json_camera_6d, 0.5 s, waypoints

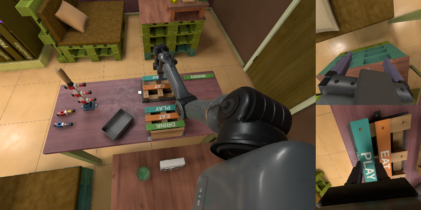R 17 -195 963, 1 50 87, 11 86 -49, 37. L -506 489 548, 0 49 87, 33 -82 47, 94. Base. Head -71 60. Camera 829, 0 -49 -87
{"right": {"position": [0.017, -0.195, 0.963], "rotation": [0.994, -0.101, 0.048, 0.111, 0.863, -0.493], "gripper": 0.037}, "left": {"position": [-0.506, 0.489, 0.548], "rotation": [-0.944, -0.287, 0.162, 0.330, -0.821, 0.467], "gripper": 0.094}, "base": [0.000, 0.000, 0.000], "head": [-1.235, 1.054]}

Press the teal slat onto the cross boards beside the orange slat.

{"right": {"position": [0.012, -0.188, 0.977], "rotation": [0.993, -0.103, 0.060, 0.120, 0.866, -0.485], "gripper": 0.014}, "left": {"position": [-0.505, 0.490, 0.548], "rotation": [-0.944, -0.286, 0.163, 0.330, -0.821, 0.466], "gripper": 0.094}, "base": [0.000, 0.000, 0.000], "head": [-1.235, 1.055]}
